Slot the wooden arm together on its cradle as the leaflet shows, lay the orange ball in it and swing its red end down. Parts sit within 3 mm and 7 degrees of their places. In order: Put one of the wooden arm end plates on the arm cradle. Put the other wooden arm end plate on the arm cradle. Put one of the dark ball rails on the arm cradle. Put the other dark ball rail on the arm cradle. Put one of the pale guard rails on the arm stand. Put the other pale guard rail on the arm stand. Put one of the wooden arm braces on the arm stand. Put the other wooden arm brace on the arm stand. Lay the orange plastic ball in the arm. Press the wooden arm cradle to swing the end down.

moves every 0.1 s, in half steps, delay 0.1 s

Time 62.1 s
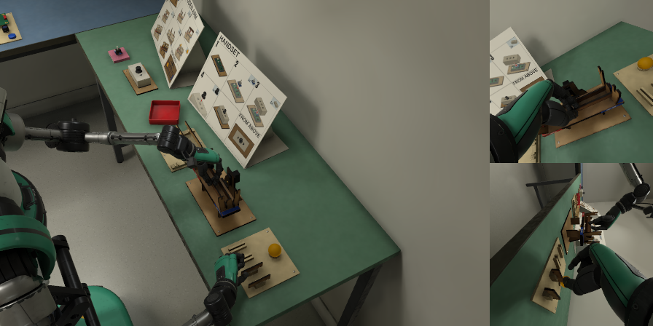C549 R506801413560566545452484586008t515531624i515563625m507543574r490540566l479539560e423768324 L482790480510598484415500448000t515460624i524446626m506445625r490458556l478458551e377764500

L500508500
Lt502486495i498508497r500499500
hold
hold
hold
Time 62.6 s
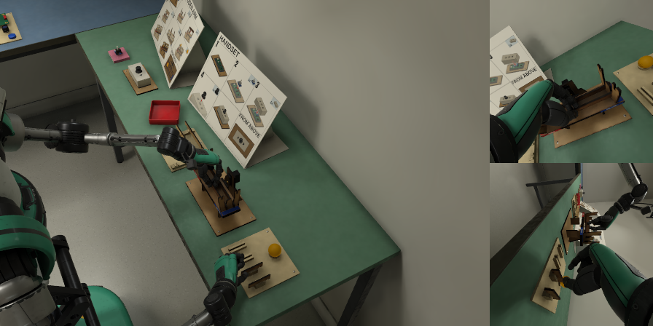C549 R506801413560566545452484586008t515531624i515563625m507543574r490540566l479539560e423768324 L482791480510598484415500448000t515460624i524446626m506445625r490457556l478458551e377765500

hold
L500500500500500500500
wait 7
Lt501490497i499506498m499505498
Lt500497499i500502499m500501499
Lt500501500i500499500m500499500
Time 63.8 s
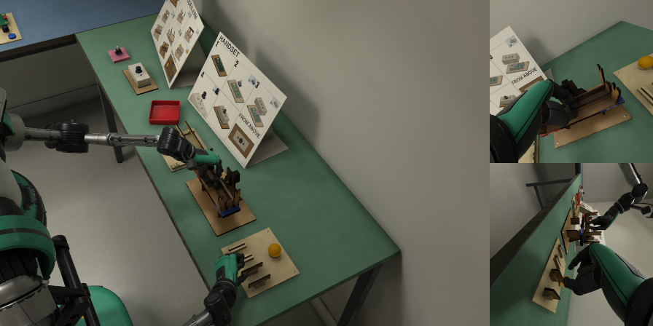C549 R506801413560566545452484586008t515531624i515563625m507543574r490540566l479539560e423768324 L482791480510598484415501448000t515460625i524446626m506445625r490457556l478458551e377765500

Lt500501500i500498500m500498500
Lt500501500i499498500m500498500
Lt500502500i500497500m500497500
Lt500506499i500494500m500493500r500501502l500501501
Li500495500m500492501r500502504l500502504
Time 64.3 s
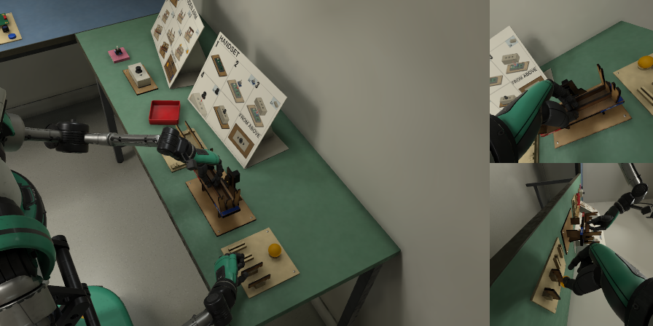C549 R506801413560566545452484586008t515531624i515563625m507543574r490540566l479539560e423768324 L482791480510598484415501448004t514462625i523443626m506443625r490457556l478458551e377765500

Lt500504500i500497500m500492501r500503505l501503504
Lm500492502r500501506l501501505
L501500502m500492502
L501496502r500500504l500500502
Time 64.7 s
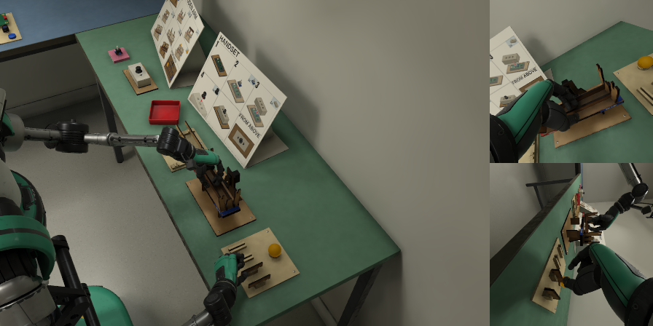C549 R506801413560565545452484586008t515531624i515563625m507543574r490540566l479539560e423768324 L482790480511598484415501448013t514468624i524439626m506440624r490460561l479461555e377765500

L499488503m500493503l500500502
L497472503
L494452505i500501499r500500501l500500502
L489432516m500504499
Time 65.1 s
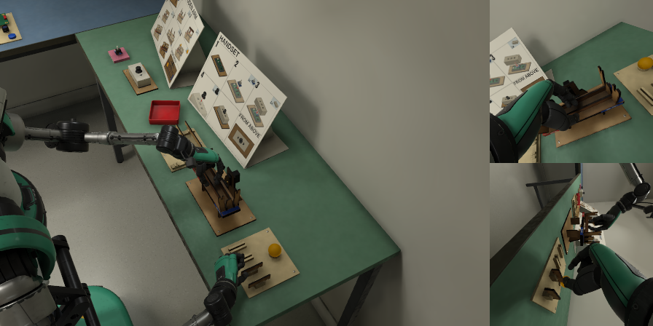C549 R506801413560566545452484586008t515531624i515563625m507543574r490540566l479539560e423768324 L482788481510598484415501447017t514468625i524439626m506433626r490460565l478460558e377764500

L483426531m500506499r500500501
L474442555497502499500m500506499
L466466576
L459484590497502499500
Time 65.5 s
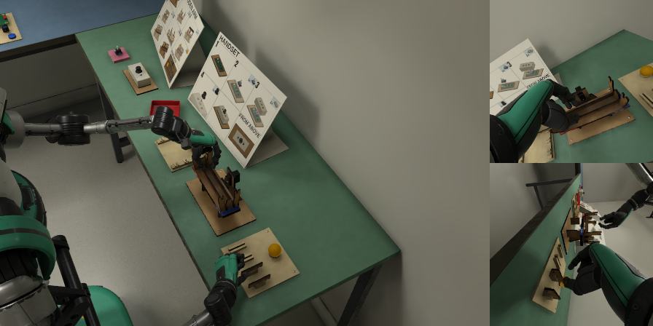C549 R506801413560566545452484586008t515531624i515563625m507543574r490540566l479539560e423768324 L479774487511598483415501448014t515468625i524440625m506438626r490460566l478461559e376761505

L454494597497504497500e441500550
L453500600497504497500e436498548
L453502600497504497500
L456512592
